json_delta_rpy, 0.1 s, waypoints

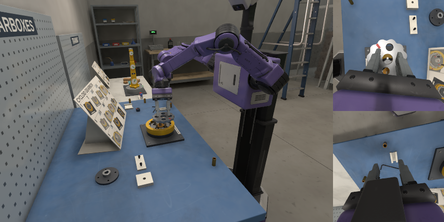R 420 -261 131, 0 1 -100, 0 100 1, 52. L 538 111 138, 11 52 -85, 98 -22 0, 41. Base. Camera 728 894 514, -23 -88 -41, -96 27 -3

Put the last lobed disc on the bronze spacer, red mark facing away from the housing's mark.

{"right": {"position": {"x": -0.4, "y": 0.1, "z": -0.1}, "rotation": {"roll": -0.5, "pitch": 0.5, "yaw": -0.5}}, "left": {"position": {"x": 5.6, "y": -43.3, "z": -3.4}, "rotation": {"roll": 0.0, "pitch": 0.0, "yaw": -24.3}, "grip": 0.33}, "base": {"forward": -0.3, "left": 0.0, "turn_left": 0.0}}
